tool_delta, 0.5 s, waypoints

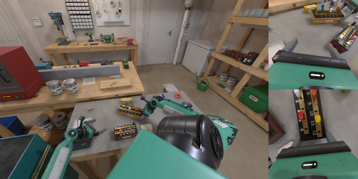R 64 698 574, -47 87 15, 30 0 95, 75. L -251 659 445, 51 50 70, 80 1 -60, 110. Camera 726, 0 60 80, 100 0 0

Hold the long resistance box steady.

R525506515514501474480 L500500500
